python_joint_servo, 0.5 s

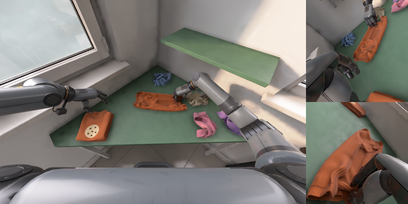R joints 32 43 -33 85 85 -73 -62, 568 -186 800, 0 0 -100, 6 100 0, 9, tips 16 30 125, 24 55 125, 6 55 125, -13 54 121. L joints 24 121 -43 142 108 -20 -15, 417 288 953, 0 -1 -100, -72 70 -1, 62, tips 17 -7 123, 27 -86 125, 6 -86 125, -16 -86 121. Torso joints 656. Base. Head 0 54. Camera 121 0 1401, 58 0 -81, 0 -100 0
right.servo_j([0.556, 0.747, -0.568, 1.487, 1.477, -1.280, -1.078])
right.gripper.move(0.009)
right.move_thumb(0.016, 0.030, 0.125)
right.move_index(0.024, 0.055, 0.125)
right.move_middle(0.006, 0.055, 0.125)
right.move_ring(-0.013, 0.054, 0.121)
left.servo_j([0.418, 2.117, -0.753, 2.476, 1.893, -0.349, -0.254])
left.gripper.move(0.062)
left.move_thumb(0.017, -0.007, 0.123)
left.move_index(0.027, -0.086, 0.125)
left.move_middle(0.006, -0.086, 0.125)
left.move_ring(-0.016, -0.086, 0.121)
torso.move(0.656)
base.move(0.000, 0.000, 0.000)
head.move(0.000, 0.949)

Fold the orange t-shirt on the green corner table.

right.servo_j([0.553, 0.743, -0.569, 1.478, 1.482, -1.279, -1.086])
right.gripper.move(0.000)
right.move_thumb(0.018, 0.052, 0.118)
right.move_index(0.023, 0.042, 0.122)
right.move_middle(0.006, 0.047, 0.123)
right.move_ring(-0.013, 0.048, 0.121)
left.servo_j([0.416, 2.114, -0.750, 2.474, 1.888, -0.353, -0.248])
